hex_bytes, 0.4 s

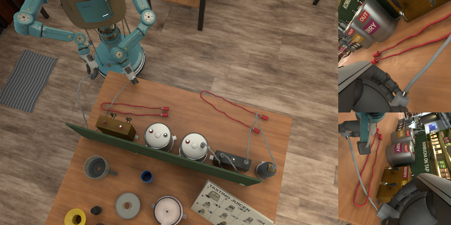R -533 1421 731, -32 84 -44, 76 -5 -65, 17, tips 15 31 124, 21 63 125, 4 63 125. L -308 1577 771, 9 99 7, -58 0 82, 18, tips 16 -29 124, 22 -62 125, 4 -60 125. Base. Camera 2409, -5 94 32, 100 5 0

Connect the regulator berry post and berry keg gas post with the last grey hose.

A5E86A79E8C77FC8B1FA18008008008008008008008008005D68606A8804B4D828FBF82976D7657FE8817978028327DD800800800
